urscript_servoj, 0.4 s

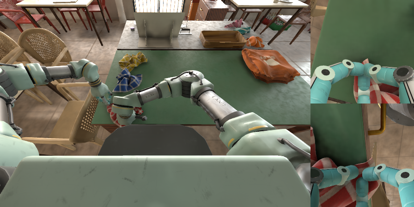R joints 71 -7 -100 104 -149 97 121, 323 162 815, 10 16 -98, -81 59 2, 6, tips 0 -15 140, 8 5 138, -8 5 138. L joints 87 51 -112 94 -107 85 -16, 451 311 819, -20 -7 -98, 83 -54 -13, 0, tips 0 8 142, 7 -1 141, -8 -1 141. Torso joints 369. Base. Head 0 58. Camera 95 3 1388, 53 0 -85, 0 -100 0
servoj([1.2465, -0.1195, -1.7528, 1.8215, -2.5954, 1.6906, 2.1138]) # right
rq_move(244) # right
set_thumb([0.000, -0.015, 0.140]) # right
set_index([0.008, 0.005, 0.138]) # right
set_middle([-0.008, 0.005, 0.138]) # right
servoj([1.5185, 0.8871, -1.9560, 1.6412, -1.8679, 1.4752, -0.2858]) # left
rq_move(255) # left
set_thumb([0.000, 0.008, 0.142]) # left
set_index([0.007, -0.001, 0.141]) # left
set_middle([-0.008, -0.001, 0.141]) # left
set_torso([0.369])
set_base([0.000, 0.000, 0.0000])
set_head([-0.0005, 1.0124])

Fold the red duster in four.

servoj([1.2448, -0.1231, -1.7540, 1.8260, -2.5988, 1.6940, 2.1195]) # right
rq_move(197) # right
set_thumb([0.000, -0.024, 0.147]) # right
set_index([0.021, 0.012, 0.147]) # right
set_middle([-0.021, 0.012, 0.147]) # right
servoj([1.5167, 0.8866, -1.9565, 1.6409, -1.8687, 1.4736, -0.2848]) # left
rq_move(215) # left
set_thumb([0.000, -0.011, 0.128]) # left
set_index([-0.020, 0.011, 0.119]) # left
set_middle([0.020, 0.011, 0.119]) # left
set_head([-0.0033, 1.0099])
